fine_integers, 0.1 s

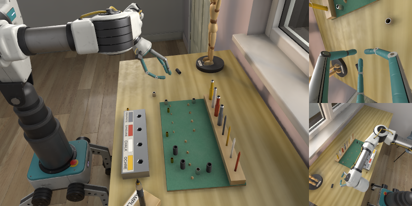R 616 63 799, 58 -12 -81, -58 64 -51, 25, tips 0 -19 198, 16 10 199, -16 9 199. Base. Camera 499 -843 1411, 4 76 -65, 99 -12 -8
61630,6271,79926,-10403,23641,-4851,2468,0,-1906,19840,1623,963,19881,-1577,928,19879,0,0,0

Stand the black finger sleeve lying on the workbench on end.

65060,9781,79313,-8180,26236,-2328,2997,0,-2154,19915,1891,1095,19918,-1842,1061,19915,4,-2,-2
